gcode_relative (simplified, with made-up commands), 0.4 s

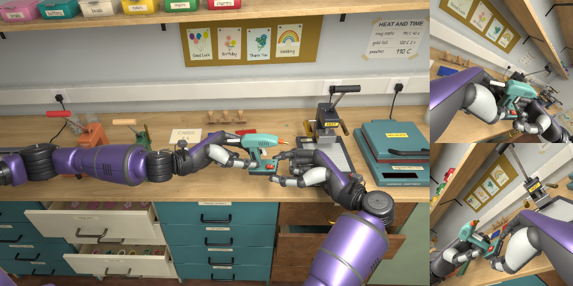R 831 -538 134, -14 97 -22, 99 14 -1, 45, tips 27 33 217, 26 132 219, 11 76 129, -17 70 115, -37 69 103. L 820 -451 166, 19 -93 -31, -98 -21 2, 23, tips 26 -57 217, 41 -106 219, 11 -108 219, -18 -75 98, -39 -73 89. Camera 102 -662 895, 67 34 -66, 39 -92 -7

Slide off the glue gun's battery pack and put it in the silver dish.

T1 G91 G1 X-3.0 Y21.5 Z-6.9 A1.0 B0.1 C0.5 S20.3
T1 M100 (thumb) 0.6 10.9 -1.4
T1 M100 (index) 1.1 -11.4 -1.4
T1 M100 (middle) 0.1 0.1 -3.0
T1 M100 (ring) 0.0 0.5 -2.0
T1 M100 (little) 0.2 -0.1 -2.0
T2 G91 G1 X0.0 Y0.0 Z0.0 A0.0 B0.0 C0.0 S8.6
